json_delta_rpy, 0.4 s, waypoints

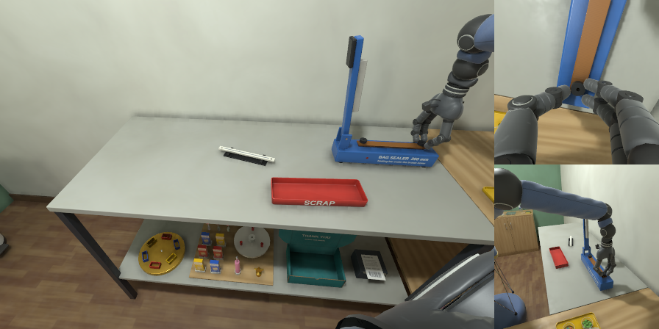R 493 -931 99, 0 0 -100, 94 -35 0, 21, tips 0 -22 176, 15 22 179, -15 20 178. Camera 130 -46 590, 69 -32 -65, -42 -91 -1

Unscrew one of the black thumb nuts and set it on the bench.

{"arm": {"position": {"x": -0.4, "y": 0.5, "z": -0.1}, "rotation": {"roll": 0.0, "pitch": 0.0, "yaw": 0.1}, "grip": 0.08, "thumb": {"thumb_x": 0.0, "thumb_y": 3.4, "thumb_z": 0.5}, "index": {"index_x": 0.0, "index_y": 1.2, "index_z": -0.6}, "middle": {"middle_x": 0.0, "middle_y": -7.4, "middle_z": 0.0}}}
